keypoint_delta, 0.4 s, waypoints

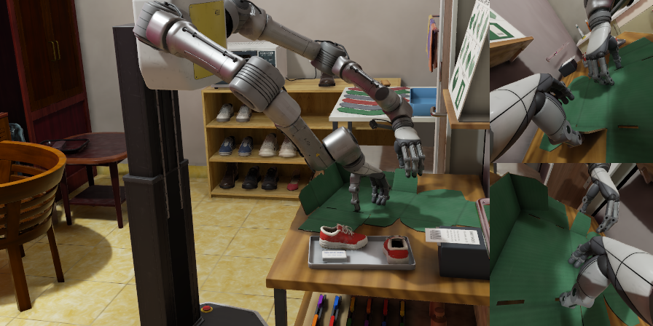R 318 655 1645, 1 100 0, 82 -1 57, 63, tips 12 11 134, 25 91 135, 7 91 135, -11 92 131. L 462 609 1761, 1 95 -32, -4 32 95, 70, tips 11 -7 134, 25 -94 136, 6 -94 135, -11 -94 131. Base. Camera 673, -2 30 95, 100 5 0

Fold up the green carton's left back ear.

R497517497497502501505500506t500500501i500500500m500507503r500500500 L476495427495494538512525541t500498500i500500500m500499500r500500500 B500500500
